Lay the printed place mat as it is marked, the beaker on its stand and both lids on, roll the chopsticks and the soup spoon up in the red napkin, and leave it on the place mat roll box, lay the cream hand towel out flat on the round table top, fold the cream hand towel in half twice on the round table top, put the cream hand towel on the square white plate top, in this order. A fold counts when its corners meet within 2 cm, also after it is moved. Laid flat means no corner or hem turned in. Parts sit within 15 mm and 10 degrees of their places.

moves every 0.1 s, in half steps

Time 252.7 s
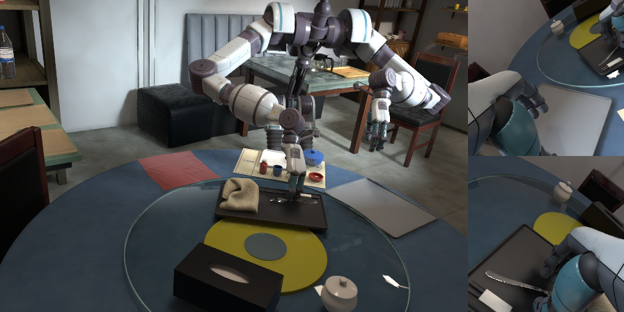C526 R567676558500600501501501400035t522530653i530585655m506586654e477606657 L650644616500600500504500600077t521491653i530394655m506394655e744620704

R500502500499494498500t500499500i500498500m500499500
R500502500500494500500t500503500i500496500m500496500
R500502500500494500500t500503500i500496500
R502502499500494500500t500504500m500497500
R501502497500494500500t500502500m500499500
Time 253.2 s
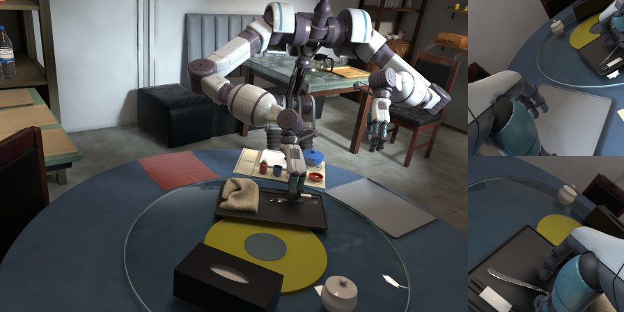C526 R567676558500600500506500400026t522534653i530581654m506582654e476606657 L650644616500600500504500600077t521491653i530394655m506394655e744620704

R501502497500496500500t500505499i500497499m500499499
R501500497500496500500t499501500i500500501m500499500
R502502499500494500500t500501500i500499500
R502502499500494500500t500499501i500501501m500500501
R500502500500494500500i500501500
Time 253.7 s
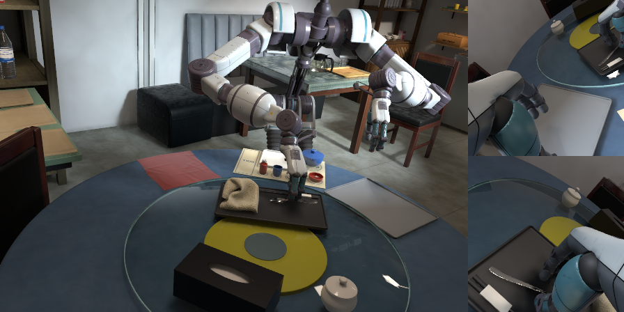C526 R568677558500600500511500401024t522535653i530580655m506581654e476606657 L650644616500600500504500600077t521491653i530394655m506394655e744620704

R500502500500494500500
hold
R502502499500496500500
R501500497500494500500
hold
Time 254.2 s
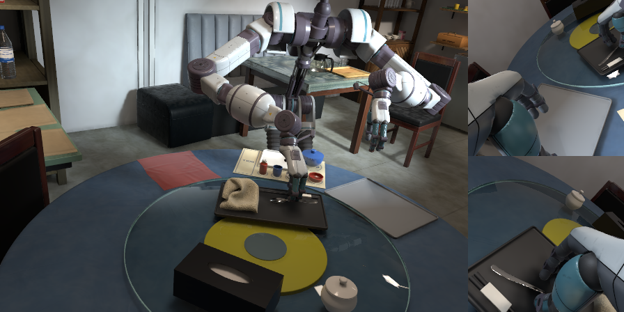C526 R568677557500600500515500401025t522535654i530581655m506581655e476606658 L650644616500600500504500600077t521491653i530394655m506394655e744620704

R500500500
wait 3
R500502500
R500506500
R500510500e500498500
R500514500e500498500
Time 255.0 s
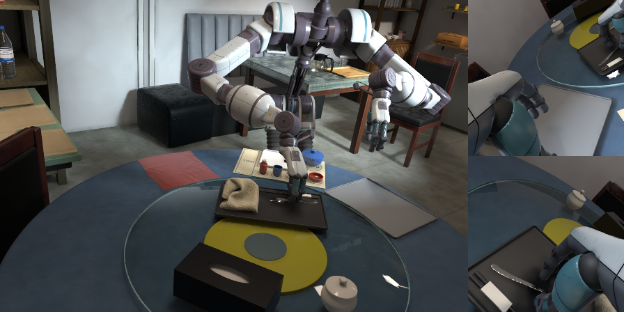C526 R568678558500600500516500401025t522535654i530581655m506581655e476606658 L650644616500600500504500600077t521491653i530394655m506394655e744620704

R500514500
R500516500
R500512500
R500508500
hold
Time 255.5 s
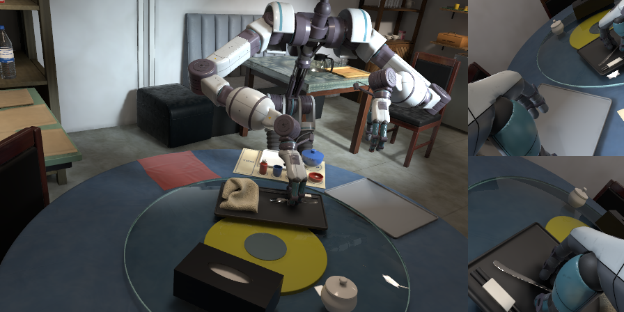C526 R568681558500600500516500401025t522535654i530581655m506581655e477606658 L650644616500600500504500600077t521491653i530394655m506394655e744620704

hold
hold
Rt500505500i500496500m500496500
Rt500506500i500495500m500495500
Rt500506500i500495500m500494500
Rt500505500i500494500m500494500
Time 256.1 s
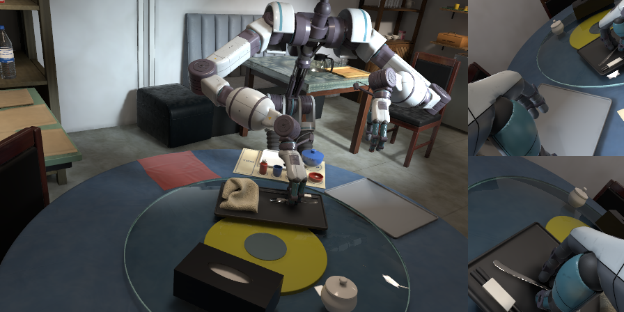C526 R568681558500600500516500401013t522541654i530576655m506575655e477607658 L650644616500600500504500600077t521491653i530394655m506394655e744620704

Rt500505500i500494500m500494500
Rt500505500i500494500m500494500
Rt500505500i500494500m500494500
Ri500494500m500494500
Rt500504499i500498499m500499499
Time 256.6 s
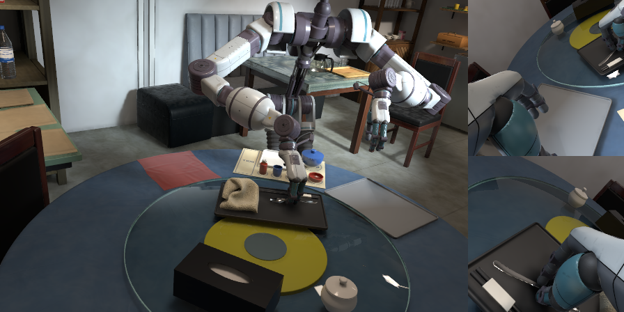C526 R568681557500600500516500401003t522545654i530568656m506568656e477606658 L650644616500600500504500600077t521491653i530394655m506394655e744620704

Rt500508497i500497498m500499498
Rt501510496i500497497
Ri500494498m500497499
Rt500508498m500496499
hold
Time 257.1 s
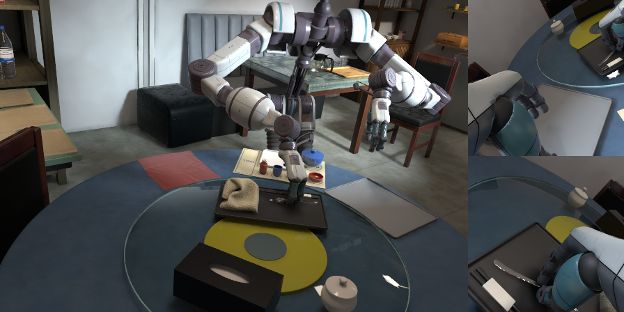C526 R568681558500600500516500401001t522547653i530569655m505569655e477607658 L650644616500600500504500600077t521491653i530394655m506394655e744620704

hold
hold
R500498500
R500494500
R500490500
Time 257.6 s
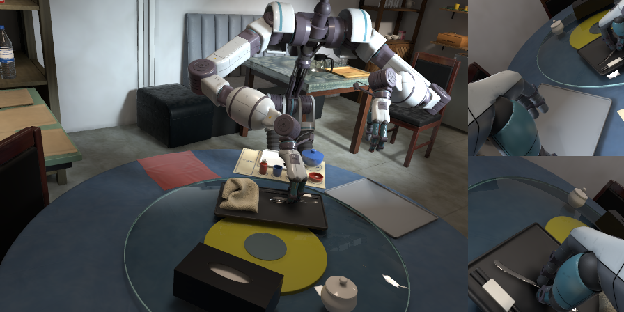C526 R568680557500600500516500401000t521548653i530567654m505569655e476606658 L650644616500600500504500600077t521491653i530394655m506394655e744620704

R500486500
R500486500t501505498
R500484500
R500484500t501505498
R500484500t501505499
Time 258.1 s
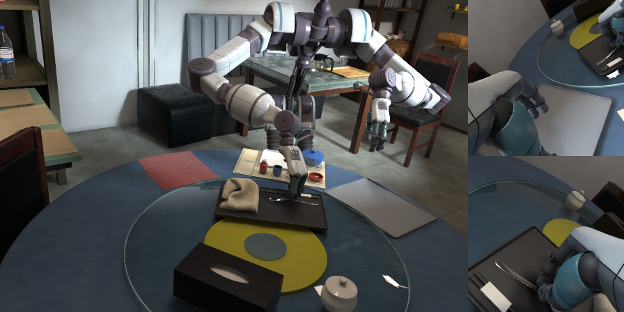C526 R567677558500600500516500401000t521551652i530565654m505566654e476605658 L650644616500600500504500600077t521491653i530394655m506394655e744620704

R502488499
R502490499
R500496500
Rt500501500i500498500
Ri500499500
hold
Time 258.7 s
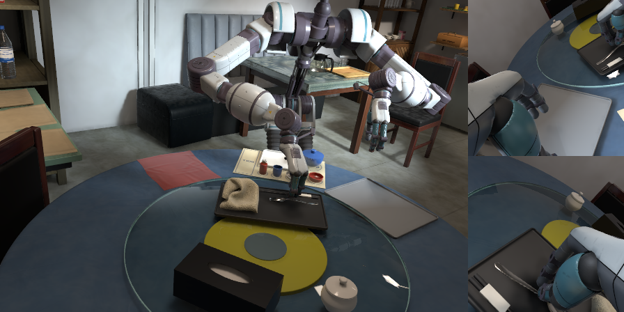C526 R568675558500600500516500401000t521551653i530566654m505566654e476604657 L650644616500600500504500600077t521491653i530394655m506394655e744620704

Ri499498499
Rt500501499i500499499m500501500
Rt500495500i500505500m500506501
R500502500500502500500t500489501i500512501m500512501
R500502500500506500500t500487501i500513501m500512501
R500504500499508498500m500508500
R500504500499508498500i500503500
